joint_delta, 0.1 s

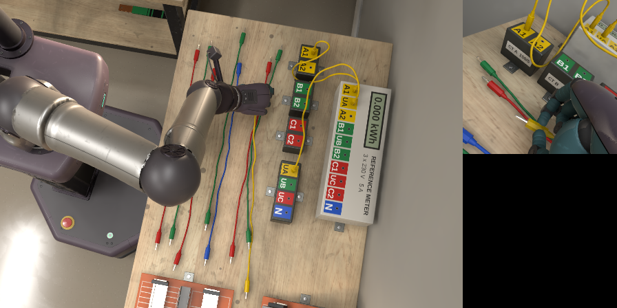R joints 11 71 41 115 21 -38 -44, 454 252 31, -4 20 -98, 94 35 3, 0, tips 18 37 106, 19 56 108, 7 45 63, -10 42 56, -22 42 51. Torso joints 793. Base. Camera 540 -175 1435, -7 19 -98, 96 28 -2

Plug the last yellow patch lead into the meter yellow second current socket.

R420537499463553460513500t503525481i506475479m500500500r500499500l501499501 B500500500
